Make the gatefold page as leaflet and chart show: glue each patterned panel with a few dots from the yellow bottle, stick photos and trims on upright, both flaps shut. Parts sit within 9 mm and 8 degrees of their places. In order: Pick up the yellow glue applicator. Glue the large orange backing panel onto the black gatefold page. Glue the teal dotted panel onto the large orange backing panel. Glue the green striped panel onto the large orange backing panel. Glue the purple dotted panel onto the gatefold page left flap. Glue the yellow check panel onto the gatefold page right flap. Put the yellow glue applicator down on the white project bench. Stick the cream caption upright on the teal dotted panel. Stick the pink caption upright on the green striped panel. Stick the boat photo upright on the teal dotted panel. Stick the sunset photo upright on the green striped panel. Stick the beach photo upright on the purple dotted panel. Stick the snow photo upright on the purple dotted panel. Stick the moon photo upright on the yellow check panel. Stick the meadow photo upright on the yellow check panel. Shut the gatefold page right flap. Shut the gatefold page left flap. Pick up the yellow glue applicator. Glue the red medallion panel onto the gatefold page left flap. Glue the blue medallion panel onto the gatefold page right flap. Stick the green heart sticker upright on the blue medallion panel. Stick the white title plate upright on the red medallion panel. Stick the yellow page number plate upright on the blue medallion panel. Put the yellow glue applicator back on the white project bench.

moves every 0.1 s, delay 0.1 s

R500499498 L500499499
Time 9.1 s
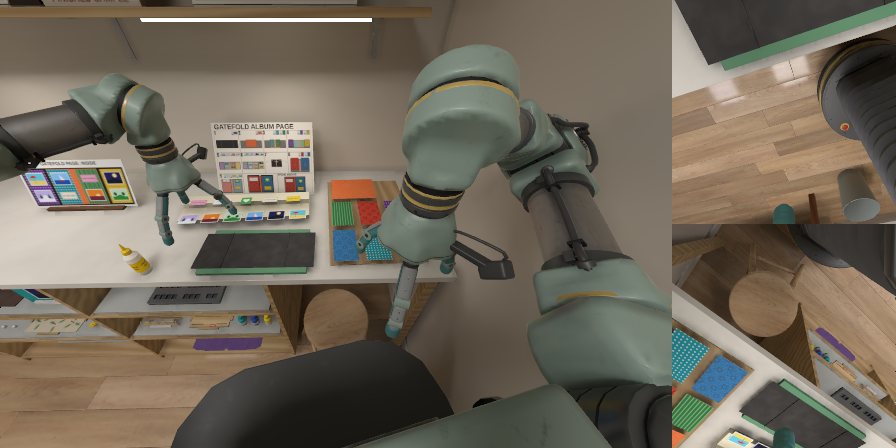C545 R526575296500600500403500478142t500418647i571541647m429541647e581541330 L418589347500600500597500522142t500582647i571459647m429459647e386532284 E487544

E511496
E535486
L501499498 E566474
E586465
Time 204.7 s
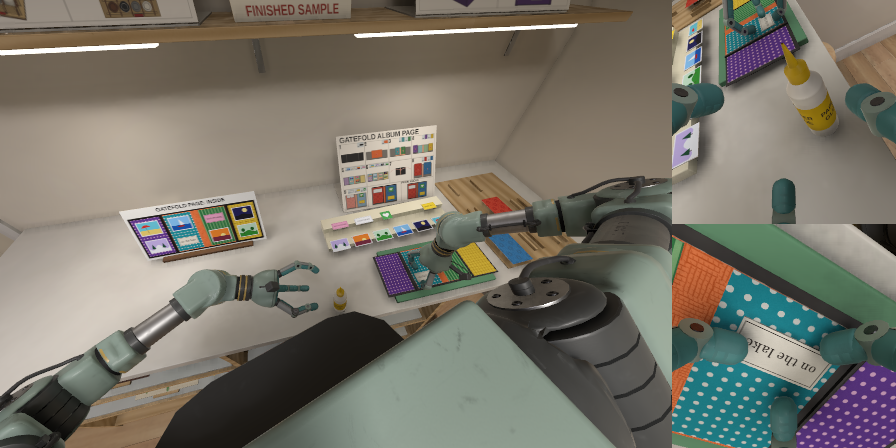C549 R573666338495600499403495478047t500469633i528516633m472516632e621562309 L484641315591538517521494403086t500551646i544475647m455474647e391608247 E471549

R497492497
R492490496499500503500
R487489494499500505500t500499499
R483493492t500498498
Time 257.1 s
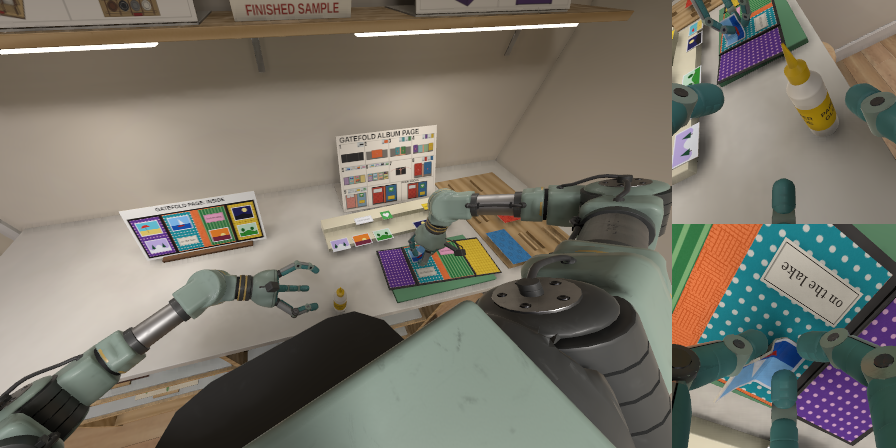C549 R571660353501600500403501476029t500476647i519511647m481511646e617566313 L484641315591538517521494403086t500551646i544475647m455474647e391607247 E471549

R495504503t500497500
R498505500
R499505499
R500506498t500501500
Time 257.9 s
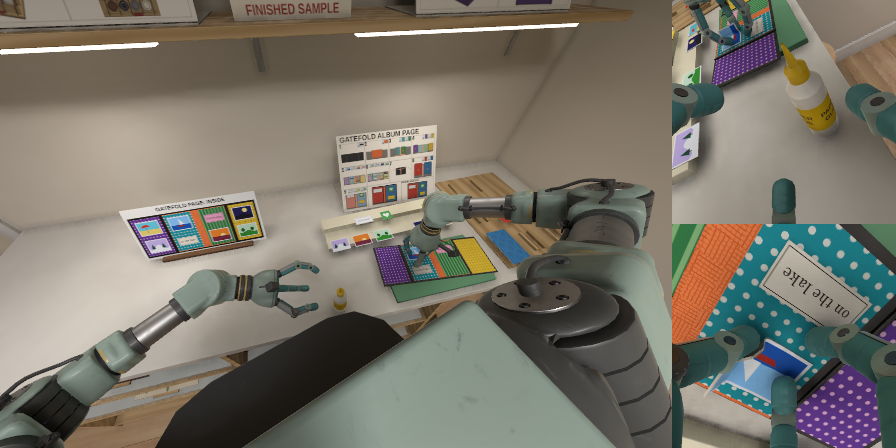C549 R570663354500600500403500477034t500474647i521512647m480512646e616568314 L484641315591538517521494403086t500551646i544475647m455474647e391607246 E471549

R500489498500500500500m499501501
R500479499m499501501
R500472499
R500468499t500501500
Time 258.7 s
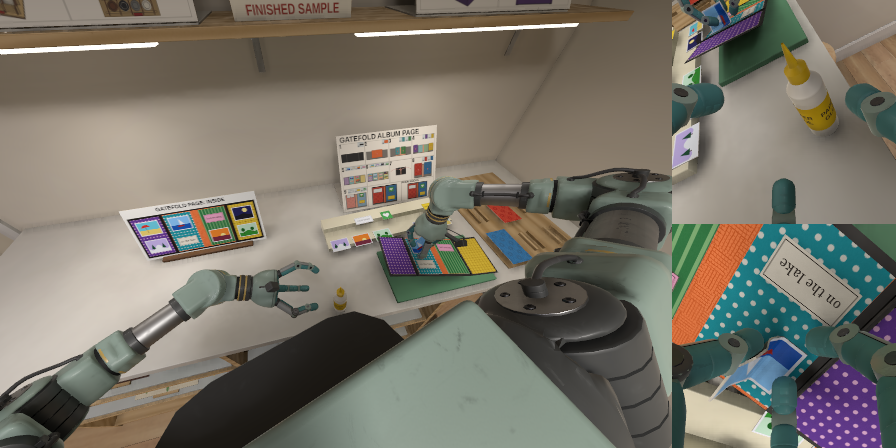C549 R570650354500600500403500477033t500477646i521512647m479513647e619562312 L484641315591538517521494403086t500551646i544475647m455474647e391607246 E471549

R500498499t500500501
Rt500499501
hold
hold
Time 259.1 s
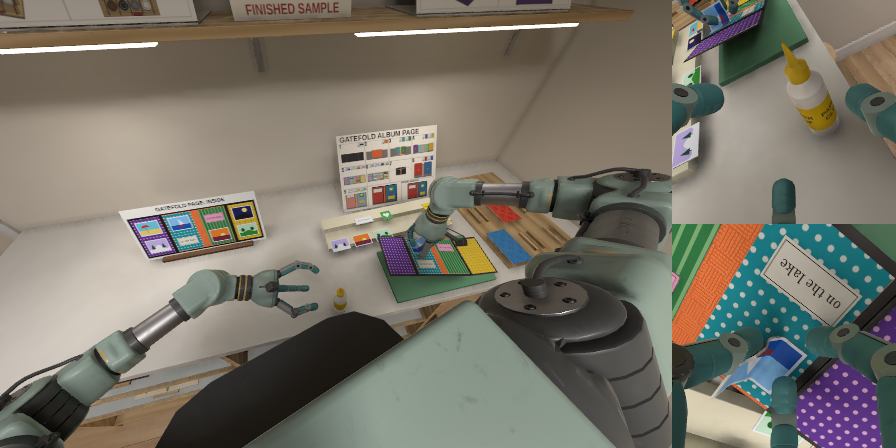C549 R570650353500600500403500477033t500476647i521512647m479513647e619562312 L484641314591538517521493403086t500551646i544475647m455474647e391607246 E471549

hold
R499500496t500500499
R498502494
R496504491
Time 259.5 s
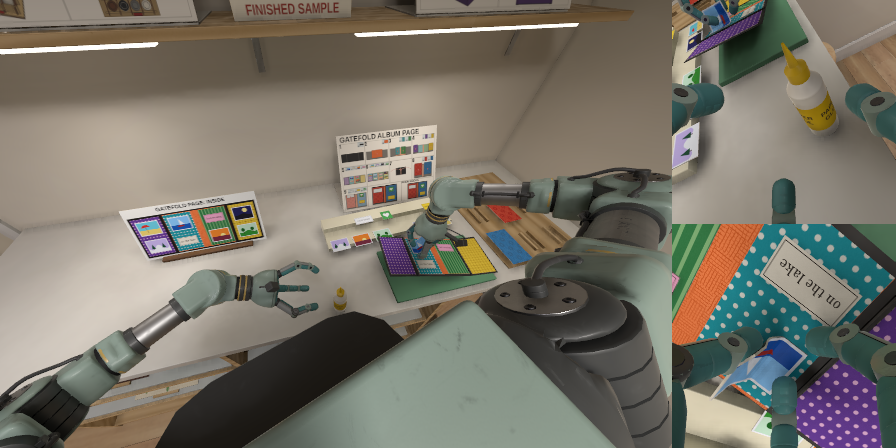C549 R570650353500600500403500477033t500476647i521512647m479513647e619562312 L484641314591538517521494403086t500551646i544475647m455474647e391607246 E471549

R495506489
R495508488
R496510489
R497510491
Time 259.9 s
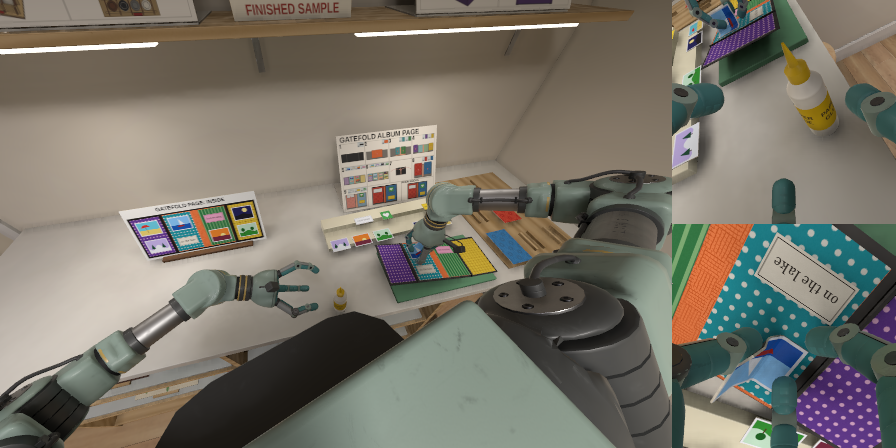C549 R568654349500600500403500477033t500475646i521512647m479513647e619563312 L484641314591538517521494403086t500551646i544475647m455474647e391607246 E471549

R497510493
R498508496
R499507498
hold
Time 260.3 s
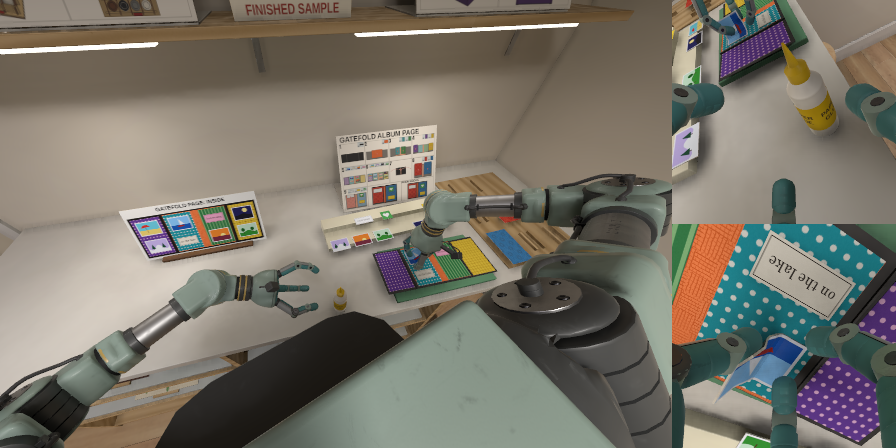C549 R568658348500600500403500477033t500475646i521512647m479513647e618565312 L484641314591538517521493403086t500551646i544475647m455474647e391607246 E471549

hold
hold
R499499498500500495500
R499500498500500489500
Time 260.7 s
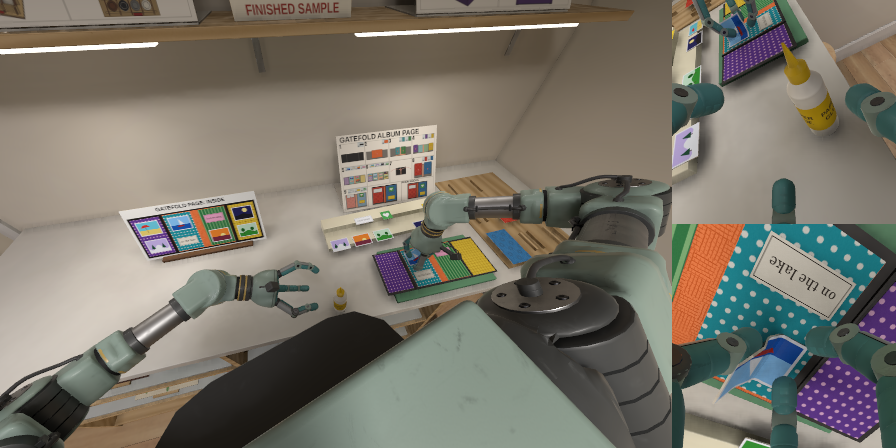C549 R568658348502600500403502477033t500475646i521512647m479513647e618565313 L484641314591538517521494403086t500551646i544475647m455474647e391607246 E471549

R498502499500499485500
R498503500501499484500
R498504500501499485500
R498504500501500485500
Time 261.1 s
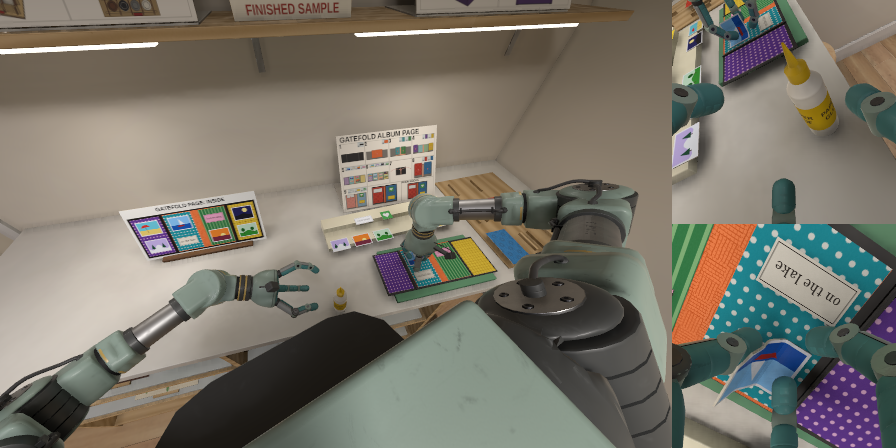C549 R568660348520598500405520476033t500476646i521512647m479513647e612572318 L484641314591538517521493403086t500551646i544475647m455474647e391607246 E471549

R499504499500500484500t500500501
R499504499500500485500
R499504500500499490500
R500504500
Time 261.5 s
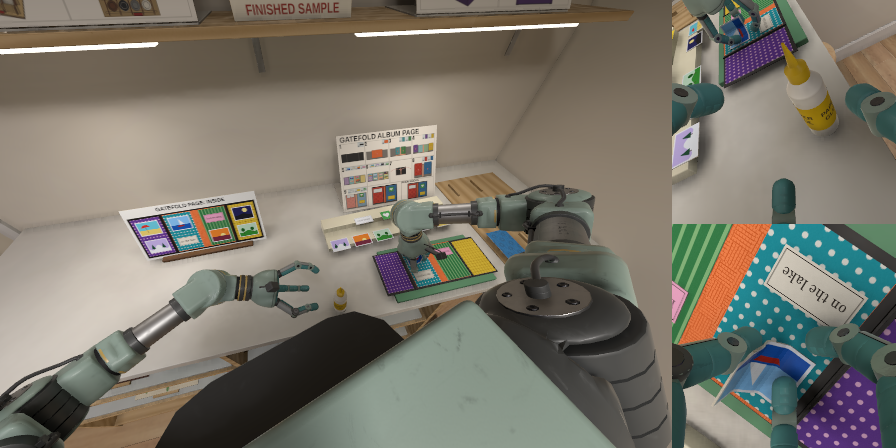C549 R568662348537593501410536475033t500475647i521512647m479512646e605578322 L484641314591538517521494403086t500551646i544475647m455474647e391607246 E471549

hold
R502503498500500499500t500501499
hold
Rm497503502
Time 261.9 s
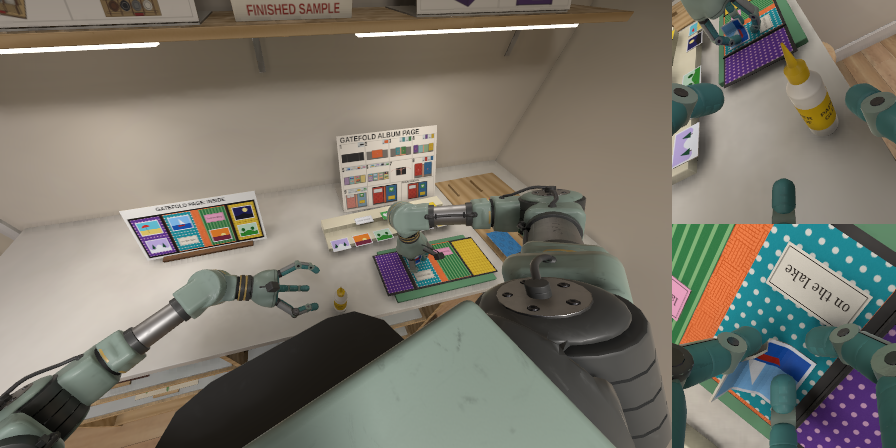C549 R568662349539592501411538475031t500475647i521512647m482510645e605579323 L484641315591538517521494403086t500551646i544475647m455474647e391607247 E471549

Rm496504503
R500501498m495505503
hold
Rm494506504
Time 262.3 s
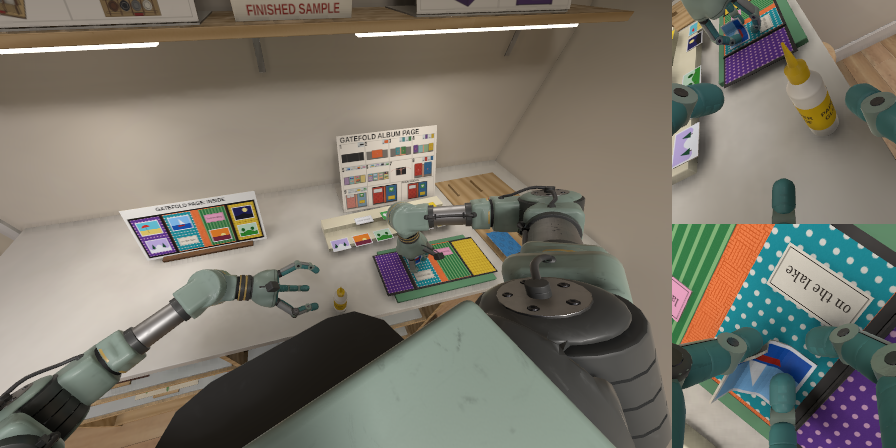C549 R568662349539592501411538475030t500476647i521512647m482510645e605579323 L484641315591538517521494403086t500551646i544475647m455474647e391607247 E471549

Rt500497500i502501500m490508504
R501501497m489509504
R502501496t500494500i504502500m486511504
R503501496i503502500m485511504
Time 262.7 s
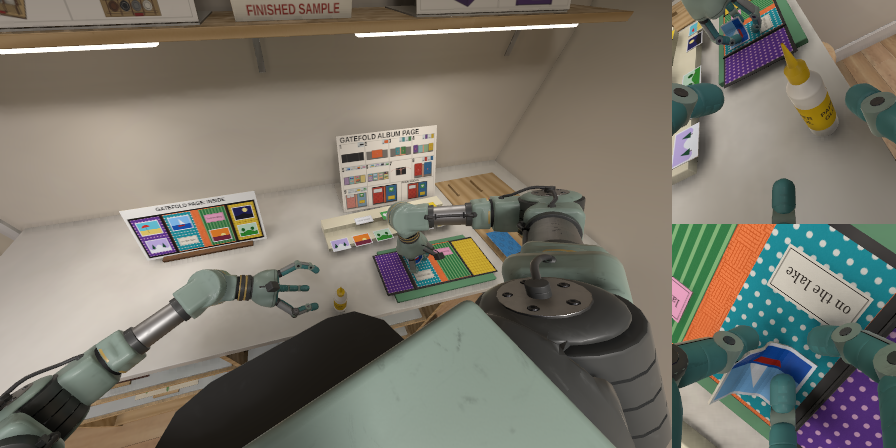C549 R569662349539592501411538475037t500471647i524513647m480511645e605579323 L484641315591538517521494403086t500551646i544475647m455474647e391607247 E471549

R503501495t500494499i504503500m483513503
Rt500494500m482514503
R503500495t500492500i504503500m479516503
R503500495t500492500m481517503
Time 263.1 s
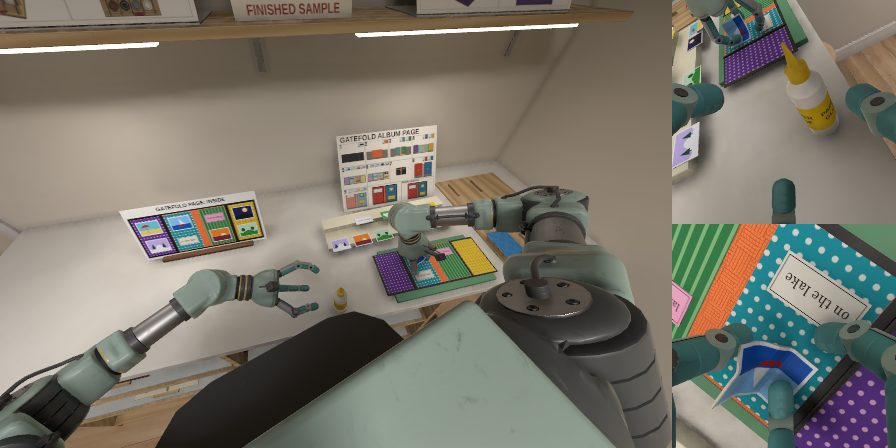C549 R569662348538592501411537475046t500468646i527516647m473512645e606578322 L484641315591538517521494403086t500551646i544475647m455474647e391607247 E471549

R504501495t500491500i505502500m480518502
R504501495t500490500m482518502
R504501495t500487501i504502500m480520502
R504502494t500493501m482519502
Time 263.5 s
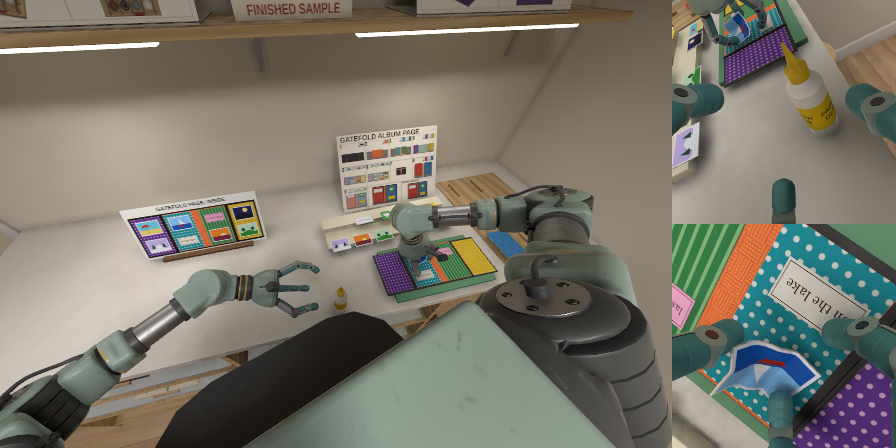C549 R570661347538592502411538476064t500457646i532518647m464519645e607577322 L484641315591538517521494403086t500551646i544475647m455474647e391607247 E471549

R502502495t500499501i504503500m482519501
R502503496
R502503496t500499500i505503500m482519500
R502503496t500499500m483519500
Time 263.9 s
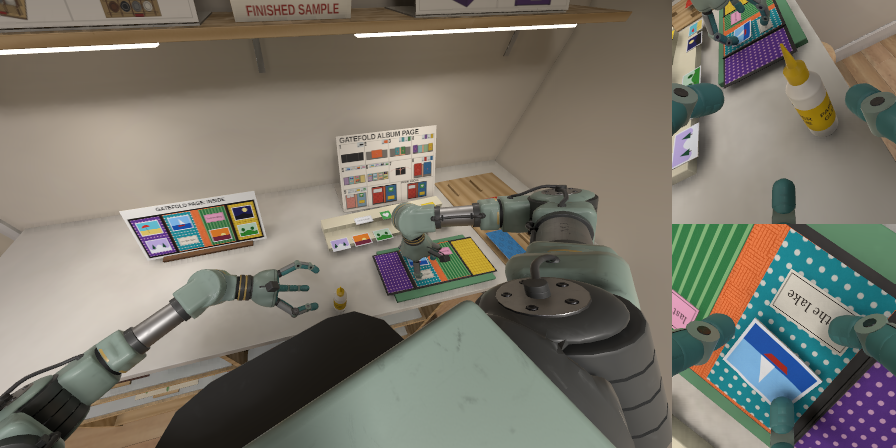C549 R571660347538592502411538476070t500457647i536521647m461521645e608576321 L484641315591538518521494403086t500551646i544475647m455474647e391608247 E471549

hold
Rm485518501
Rm486517501
Rm487516501
Rm488516501
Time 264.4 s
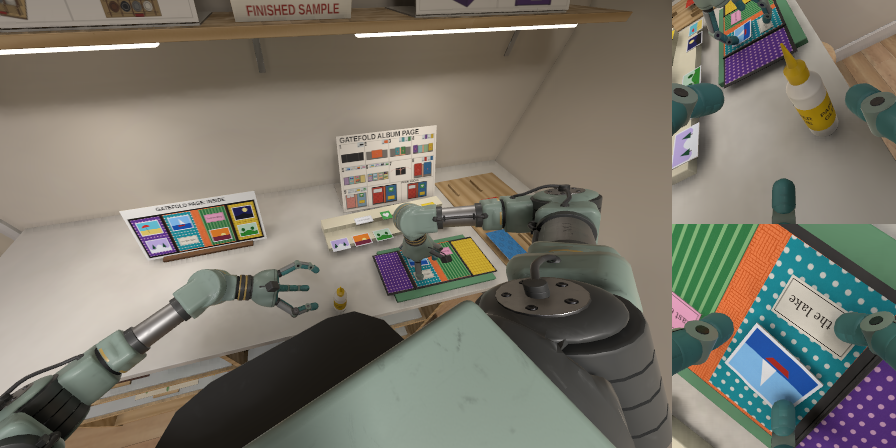C549 R572660346538592502410538476074t500456647i538522647m459523646e608576321 L484641315591538518521494403086t500551646i544475647m455474647e391608247 E471549

hold
Rm489516501
hold
R499502497m489516502
R500496497m490516502
R499492498498500501500t500508500i493496500m497505501
R499491502498500504500t500512500i489494500m499501499
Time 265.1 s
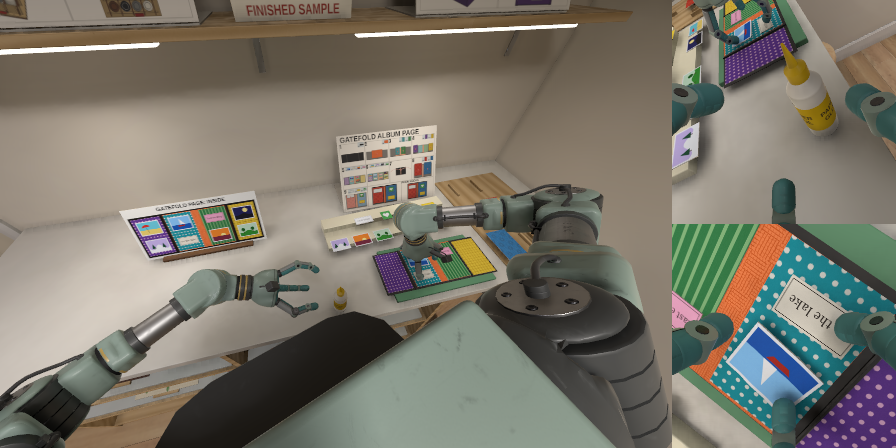C549 R572659346538593502410537476076t500457647i537522647m457530649e609575321 L484641315591538517521494403086t500551646i544475647m455474647e391607247 E471549

R499492505499500508500t500512500i489494500m494499498
R500494507500501511500t500513500i489493500m493501499
R500496508500501512500t500506500i495497500m500498500
R500498508500501512500t500505498i492495497m512492499
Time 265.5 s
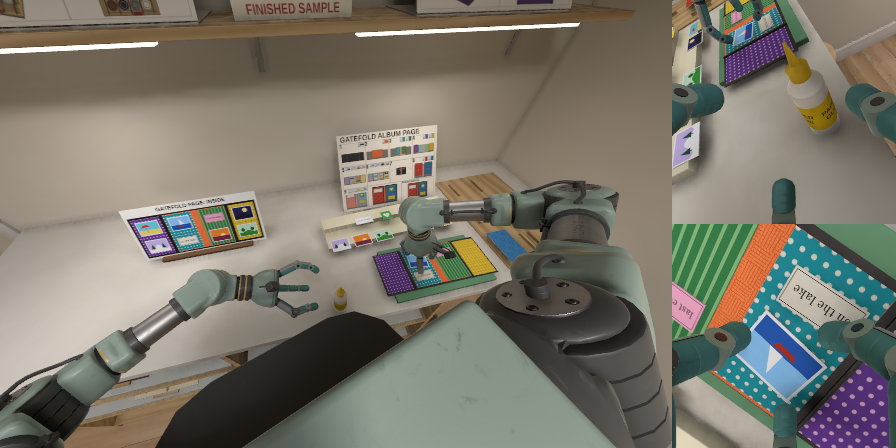C549 R571657347529596501407528476060t500472647i526515647m452528647e612571318 L484641314591538517521494403086t500551646i544475647m455474647e391607246 E471549

R500498509500500512500t500503500i497498500m501499500
R500498510500500512500t500504500i496498500m504497499
R500498509500501512500i498499501m508496500
R499498508500501511500m510494500
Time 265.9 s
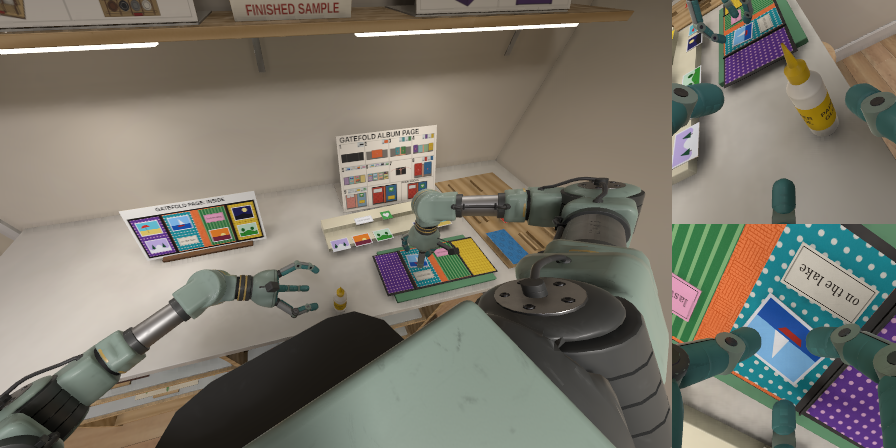C549 R571657351514599500404513476049t500476646i521512647m458524647e615568315 L484641315591538517521494403086t500551646i544475647m455474647e391607246 E471549

R499498506500501510500m510494500
R500498506500500508500m511494500
R500498504500500506500m511494500
Rm511494500
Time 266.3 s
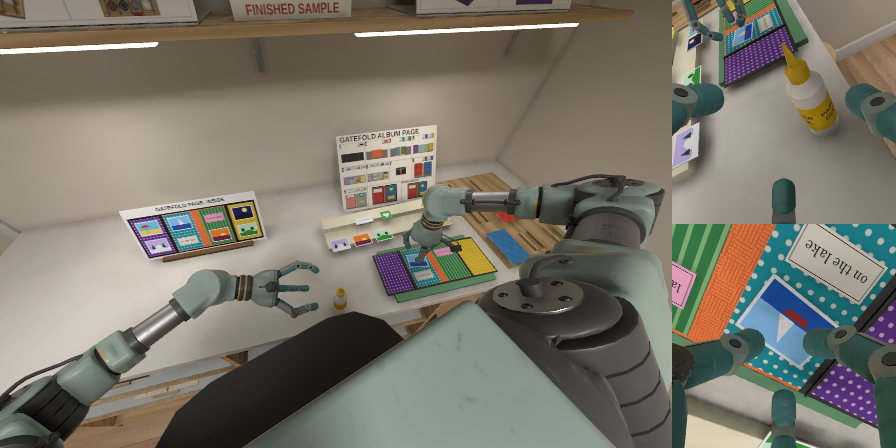C549 R570657355501600500403501477036t500477646i520511647m472516647e617566314 L484641314591538517521494403086t500551646i544475647m455474647e391607246 E471549

R499501499t500506498i492495497m507496497
R499506498t500514494i482490491m514492492
R500510498t500501500i499500500m502499500
R500511499t500495502i507504502
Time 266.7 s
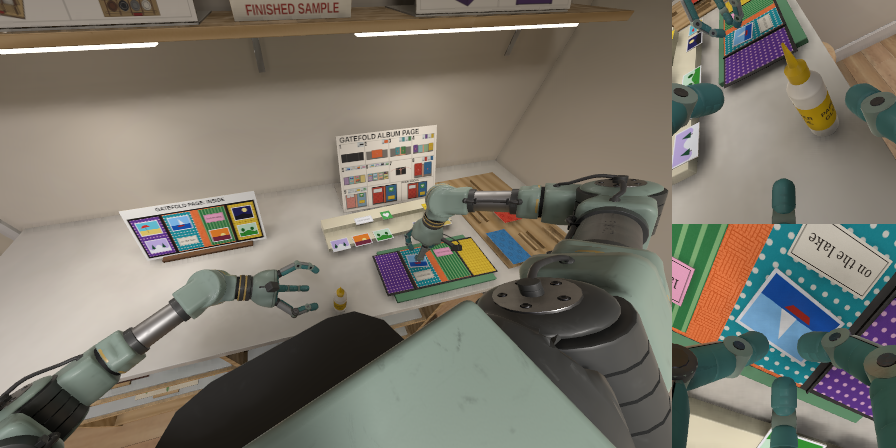C549 R570659355500600500403500477013t500486643i509505642m484510643e617567314 L484641314591538517521494403086t500551646i544475647m455474647e391607246 E471549

R500510499i511506505m496502504
R499509498
R500507498
R500504499
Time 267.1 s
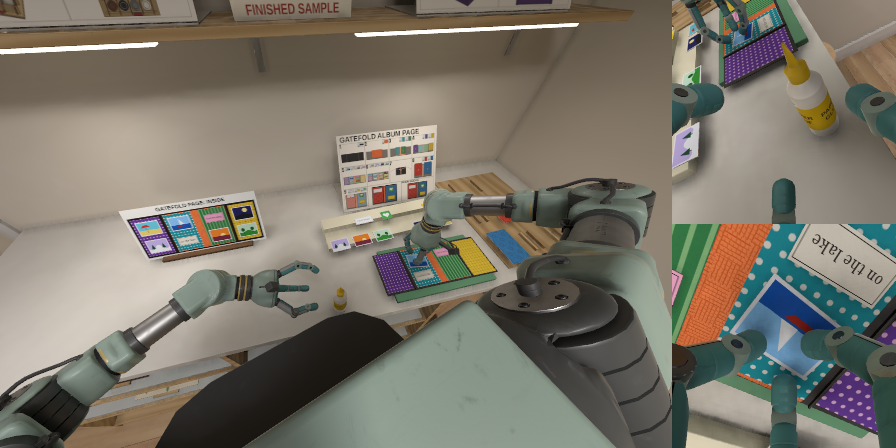C549 R570663355500600499403500477028t500478646i519511646m480511646e616569314 L484641314591538517521494403086t500551646i544475647m455474647e391607246 E471549

R500503499
hold
Rt500499501
R500503499
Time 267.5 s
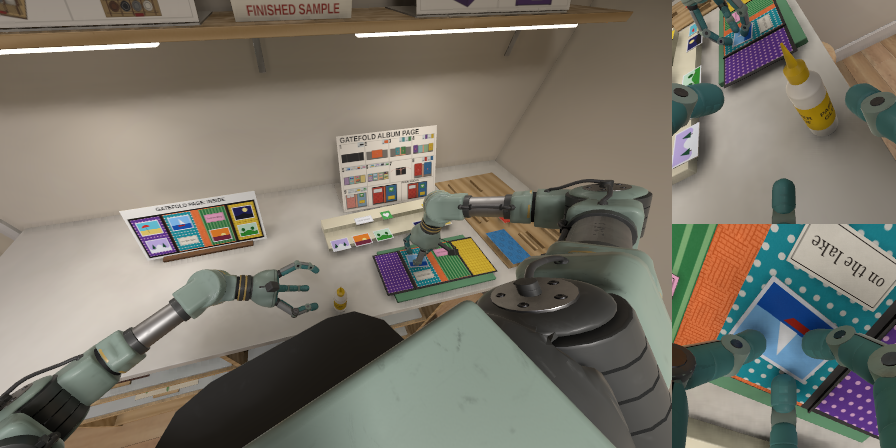C549 R570663355500600500403500477028t500479646i519511646m480511646e616569315 L484641315591538517521494403086t500551646i544475647m455474647e391607247 E471549

Rt500498501i501501501
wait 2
R500498499
R500492499i502501501
R500483499t500497501
R499475499t500499500i501500500
R499471498t500501500i499499500
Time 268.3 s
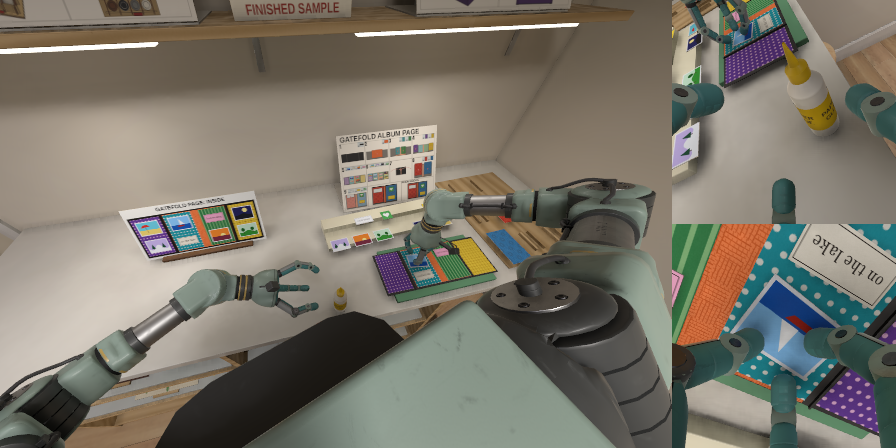C549 R570660355500600500403500477031t500476647i520512647m480511646e617566313 L484641314591538517521493403086t500551646i544475647m455474647e391607246 E471549

R500473498
R500481498
hold
R499497499
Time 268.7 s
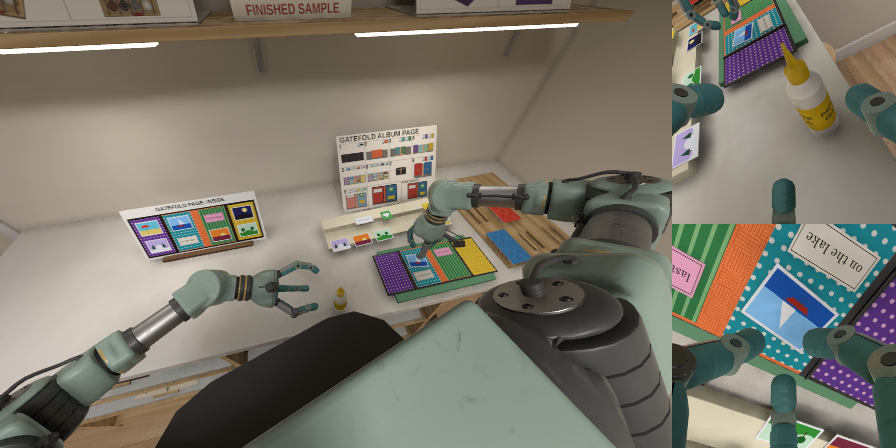C549 R570652355500600500403500477029t500477647i519511647m480511646e619563313 L484641315591538518521494403086t500551646i544475647m455474647e391607246 E471549

hold
hold
R500499499501508500500t500496500i504502500m497502500
R500499500500516500500t500488500i511506500m490506500
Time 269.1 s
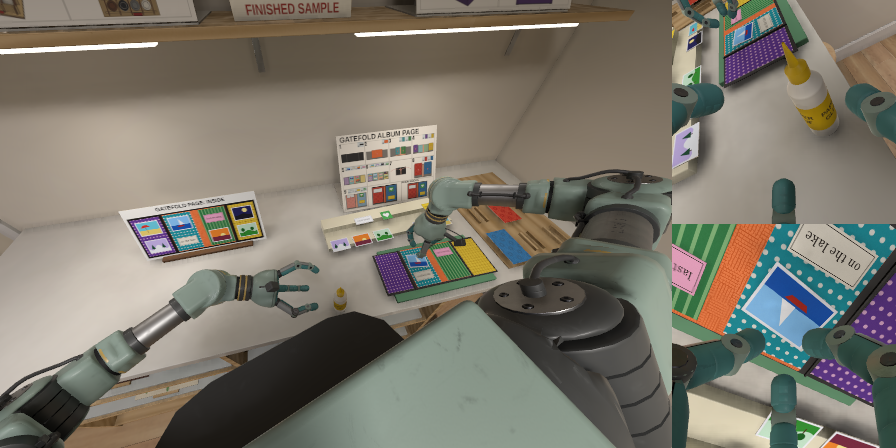C549 R570652355500600500403500478029t500477647i519511647m480511646e618563313 L484641314591538517521493403086t500551646i544475647m455474647e391607246 E471549

R500499501500522500500t500480500i518510500m483510500
R500499502500523500500t500475500i522513500m478513500
R500500502500522499500t500474499i524514499m476514500
R500500501500522499500t500477499i522513499m478513500
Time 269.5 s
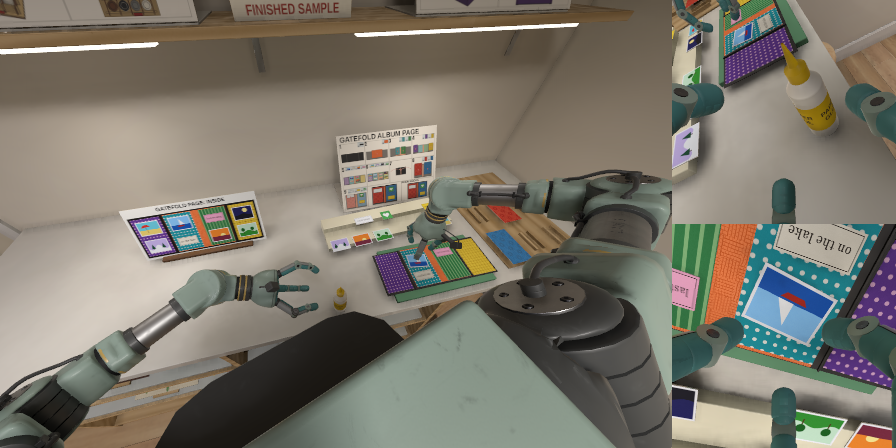C549 R570652356500600500400500504073t500454647i538522647m462522647e618564313 L484641314591538517521494403086t500551646i544475647m455474647e391607246 E471549

R500500501500522499500
R500499501500523500500
R500499501500523500500t500497500
R500499501500522500500
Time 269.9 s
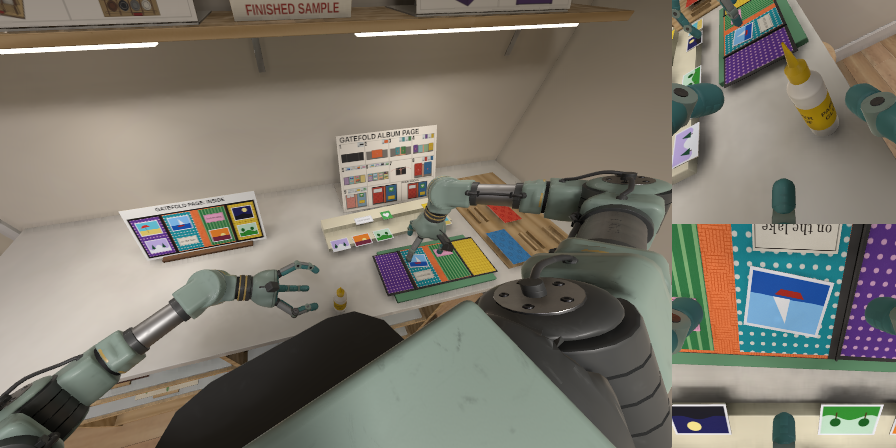C549 R571653357501600499405501532113t500436646i556532646m444532647e617564314 L484641314591538517521494403086t500551646i544475647m455474647e391607246 E471549

R500500501500522499500
R500500501500522499500
R500500501500522500500
R500499501500522500500
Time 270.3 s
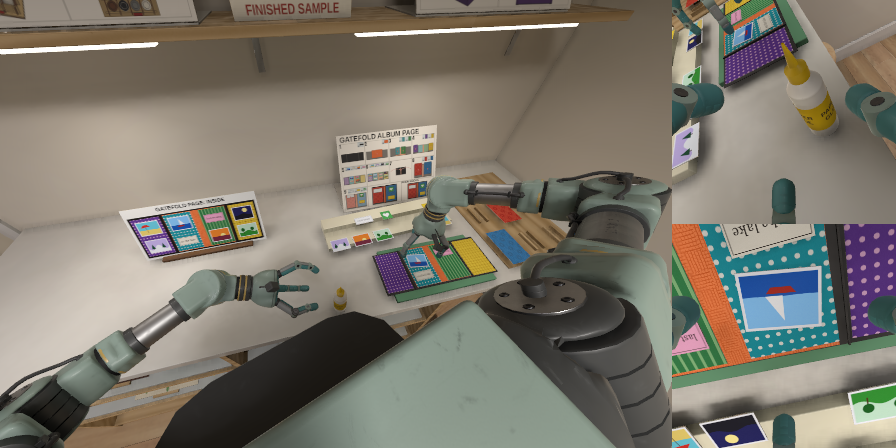C549 R571653357501600499418502557114t500435646i556532646m444532647e617565314 L484641314591538517521494403086t500551646i544475647m455474647e391607246 E471549

R500499501500522500500
R500499501500522499500
R500500502500522499500
R500500502500522500500
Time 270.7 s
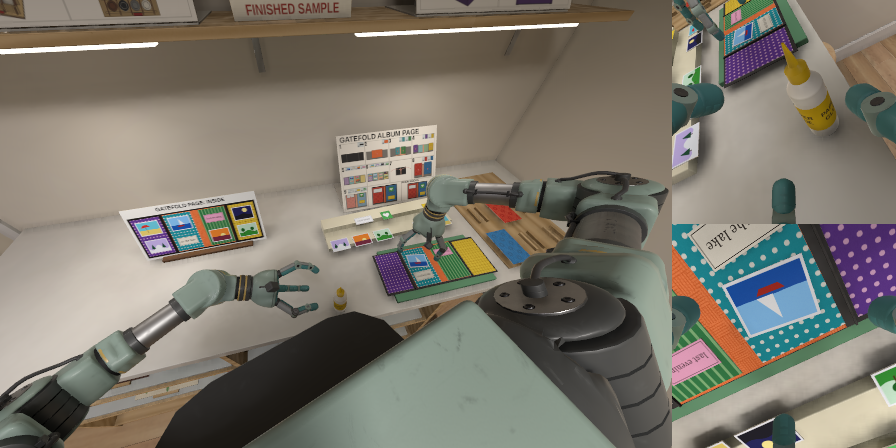C549 R571653358501600498437502578114t500435646i556532646m444532647e616565315 L484641314591538517521494403086t500551646i544475647m455474647e391607246 E471549

R500500501500523500500
R500499501500523500500
R500499501499522500500e496499505
R500500501500520500500
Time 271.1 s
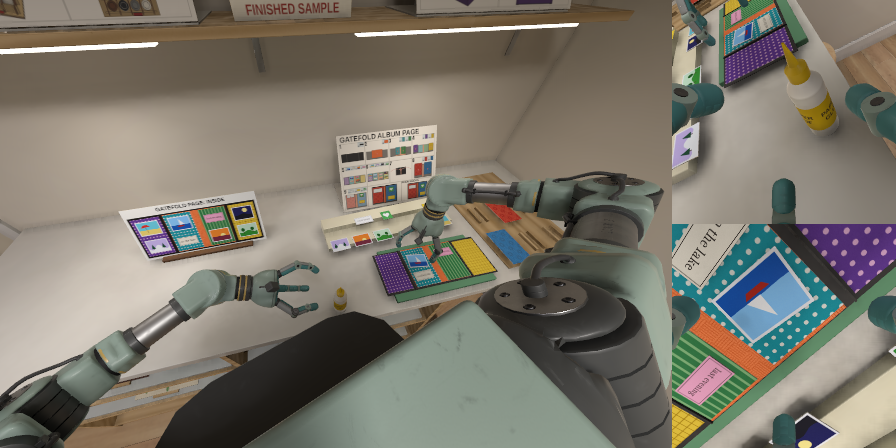C549 R571654359501600498462503593114t500435646i556532646m444532647e616566315 L484641314591538517521494403086t500551646i544475647m455474647e391607246 E471549

R500503501500514500500
R500508499
R500510498
R500511498
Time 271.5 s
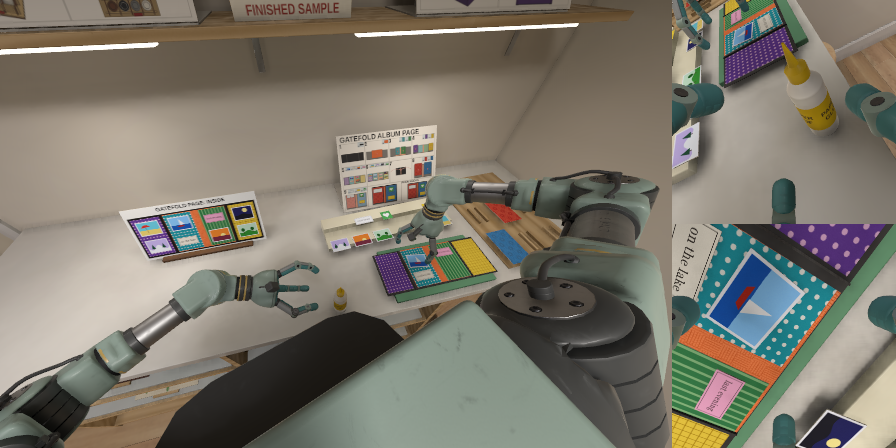C549 R571657360500600497478503597114t500435646i556532646m444532647e615566316 L484641314591538517521493403086t500551646i544475647m455474647e391607246 E471549

R500511499
R499511499
hold
R500502498
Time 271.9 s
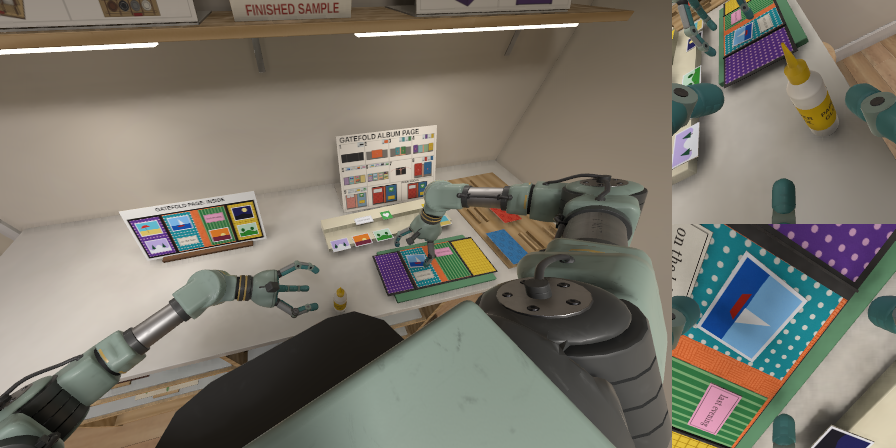C549 R571661360500600497477503597114t500435646i556532646m444532647e614568317 L484641314591538517521494403086t500551646i544475647m455474647e391607246 E471549

hold
hold
hold
R500501499
R500505499
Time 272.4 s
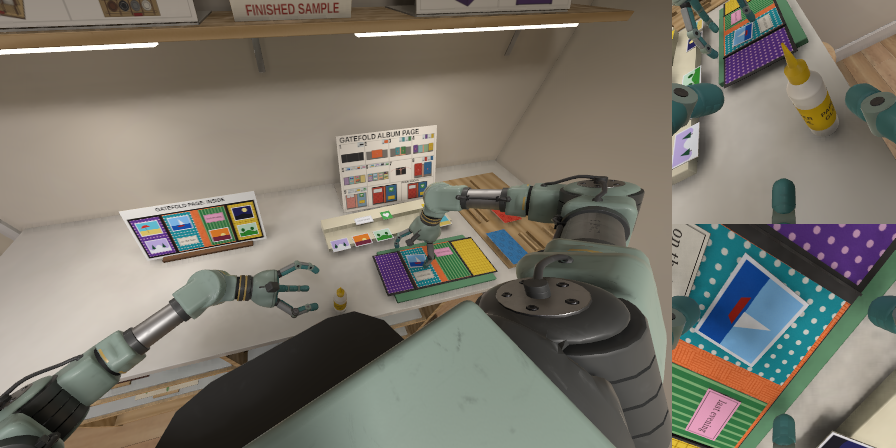C549 R571661360500600497477503597114t500435646i556532646m444532647e614569317 L484641314591538517521494403086t500551646i544475647m455474647e391607246 E471549

R500507499
R500506499
hold
hold
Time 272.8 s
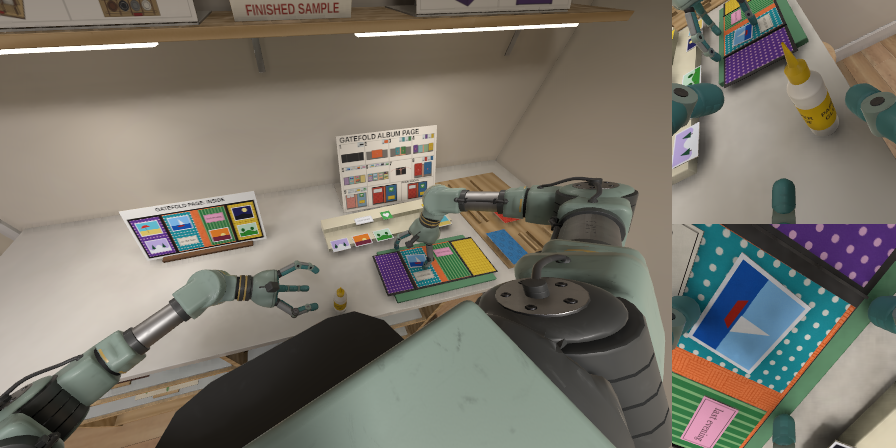C549 R571664360500600497477503597114t500435646i556532646m444532647e613570317 L484641314591538517521493403086t500551646i544475647m455474647e391607246 E471549

hold
Rt500508500i495497500m504498500
hold
Rt500506500i495497500
Rt500501500i495497500m505497500
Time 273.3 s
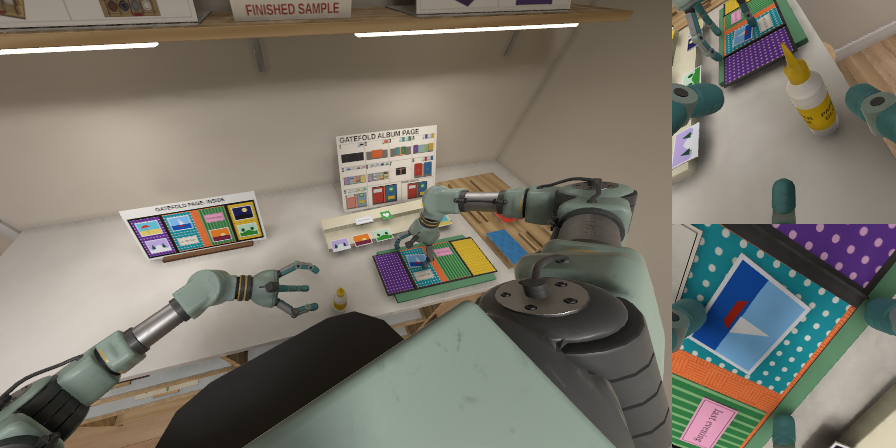C549 R571664360501600497477503597105t500441646i552530646m446532646e613570317 L484641314591538517521494403086t500551646i544475647m455474647e391607246 E471549

hold
Rm505497500
Rt500502500
Rt500499500i498499500m502499500
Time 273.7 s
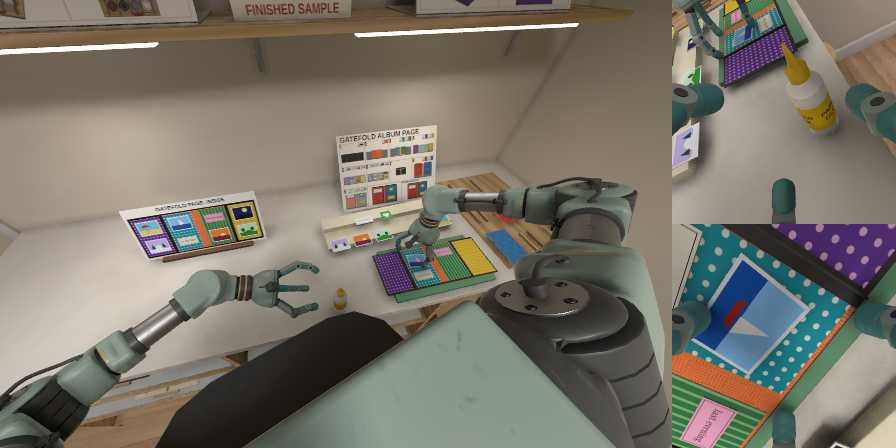C549 R571664360500600497477503597098t500442646i548528646m450529646e613570317 L484641314591538517521494403086t500551646i544475647m455474647e391607246 E471549

Rt500503500i494497500m507496500
Rt500508500i489494500m512493500
Rt500502500i502501500m501499500
Rm497502500
Ri508503500m494503500
